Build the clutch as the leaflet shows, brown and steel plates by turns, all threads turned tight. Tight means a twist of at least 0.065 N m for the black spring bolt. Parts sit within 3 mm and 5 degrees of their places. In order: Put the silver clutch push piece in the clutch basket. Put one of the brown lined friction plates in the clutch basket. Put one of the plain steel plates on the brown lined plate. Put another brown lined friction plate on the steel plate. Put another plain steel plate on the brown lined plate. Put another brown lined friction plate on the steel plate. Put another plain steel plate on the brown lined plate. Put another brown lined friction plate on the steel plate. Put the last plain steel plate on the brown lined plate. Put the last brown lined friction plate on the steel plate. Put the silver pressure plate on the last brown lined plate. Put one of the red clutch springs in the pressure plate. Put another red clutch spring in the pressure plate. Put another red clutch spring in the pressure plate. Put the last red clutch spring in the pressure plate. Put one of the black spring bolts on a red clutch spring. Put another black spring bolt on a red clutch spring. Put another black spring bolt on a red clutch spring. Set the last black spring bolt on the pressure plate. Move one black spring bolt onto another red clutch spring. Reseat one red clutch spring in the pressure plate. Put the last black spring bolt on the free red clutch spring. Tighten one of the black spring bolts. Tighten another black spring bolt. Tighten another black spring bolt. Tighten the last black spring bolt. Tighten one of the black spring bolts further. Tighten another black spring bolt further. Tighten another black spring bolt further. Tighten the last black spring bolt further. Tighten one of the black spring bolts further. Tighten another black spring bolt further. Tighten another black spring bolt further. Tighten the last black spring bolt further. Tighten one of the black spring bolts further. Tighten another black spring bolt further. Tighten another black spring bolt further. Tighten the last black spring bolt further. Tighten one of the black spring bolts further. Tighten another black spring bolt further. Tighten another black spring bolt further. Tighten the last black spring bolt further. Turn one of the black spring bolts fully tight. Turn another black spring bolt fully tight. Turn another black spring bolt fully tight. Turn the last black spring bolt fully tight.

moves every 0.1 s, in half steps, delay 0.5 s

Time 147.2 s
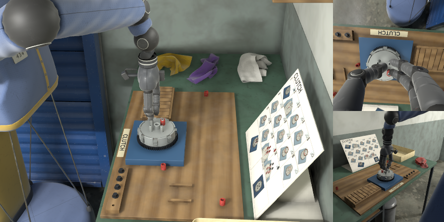C534 R485719572500600500508500600004t500486677i515512678m485513678e428599486

R511498460499428498500e480498485
R511498460497428500500e481496484
R511498463497428500500e482496485
R511498463500428500500e482496488
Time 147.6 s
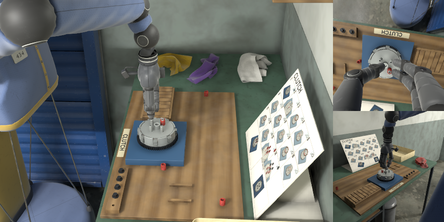C534 R485716569500600500489500599019t500479677i515520678m485520678e425596484

R513498462500428500500
R513498459499428498500
R513500459499426498500
R510504459497428500500e486496490
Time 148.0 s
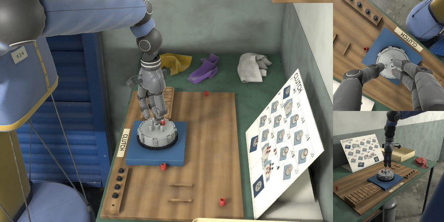C534 R488716561500600500441500581020t500478677i515520678m485521678e421595482

R512508458497428500500e488494494
R514516454497428500500e489500491
R513530449499434498500e492518481
R510550454500458500500e503554466
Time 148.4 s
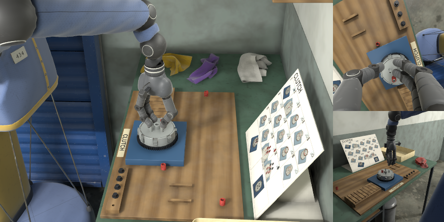C534 R491716552500600501408500540020t500478677i515520678m485521678e417594479

R506564464500482500500e513572462
R503568481
R501558492
R500542500
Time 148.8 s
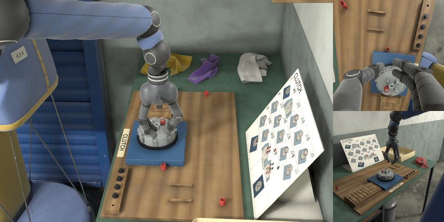C534 R494719542500600500401500489020t500478677i515520678m485521678e414594477

R497530502499500498500
R498514501
R498504501
R500498503
